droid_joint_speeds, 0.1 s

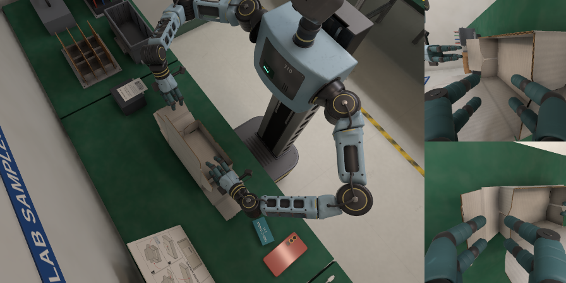R joints 62 62 -60 109 98 -83 -50, 442 -194 151, -3 41 -91, -4 91 41, 23, tips 19 -20 131, 19 20 131, -19 20 131, -19 -20 131. L joints 67 62 -94 99 -25 44 81, 450 103 104, 4 -92 -39, -1 39 -92, 41, tips 19 29 131, 19 -28 131, -19 -28 131, -19 28 131. Torso joints 684. Base. Camera 663 366 1102, -24 -32 -91, -83 56 2

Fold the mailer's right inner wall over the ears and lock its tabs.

[-0.63, 0.56, 0.18, -0.31, 0.91, 0.47, -1.18, 0.79, 0.000, 0.000, 0.000, 0.000, 0.000, 0.000, 0.000, 0.000, 0.000, 0.000, 0.000, 0.000, 0.00, 0.00, 0.00, 0.00, 0.00, 0.00, 0.00, 0.57, 0.000, 0.000, 0.000, 0.000, 0.000, 0.000, 0.000, 0.000, 0.000, 0.000, 0.000, 0.000, 0.000, 0.000, 0.000, 0.00]
